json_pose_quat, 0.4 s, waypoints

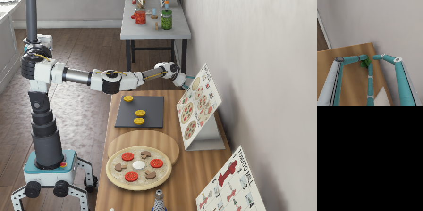R 932 64 26, 77 23 -59, 54 -74 40, 23, tips 0 -18 199, 13 8 198, -16 11 200. Base. Camera 607 -1894 1066, 4 86 -50, 100 -4 0
{"arm": {"position": [0.932, 0.064, 0.026], "rotation": [0.052, 0.819, 0.357, 0.447], "gripper": 0.023, "thumb": [0.000, -0.018, 0.199], "index": [0.013, 0.008, 0.198], "middle": [-0.016, 0.011, 0.200]}, "base": [0.000, 0.000, 0.000]}

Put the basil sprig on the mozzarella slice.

{"arm": {"position": [0.932, 0.064, 0.075], "rotation": [0.052, 0.818, 0.357, 0.448], "gripper": 0.008, "thumb": [0.000, -0.015, 0.199], "index": [0.013, 0.007, 0.198], "middle": [-0.013, 0.006, 0.199]}}
